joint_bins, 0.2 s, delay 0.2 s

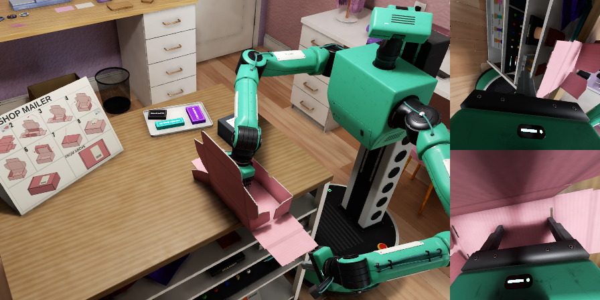R joints 99 1 -105 66 -84 75 -123, 690 85 876, 18 2 -98, 12 -99 0, 96. L joints 60 67 -63 81 122 -76 13, 611 416 829, 9 -69 -72, 11 -71 70, 0. Torso joints 516. Base. Camera 1169 932 1864, -35 -68 -64, -90 44 3

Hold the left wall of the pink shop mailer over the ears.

128 128 128 128 128 128 128 224 128 128 128 128 128 128 128 0 128 128 128 128
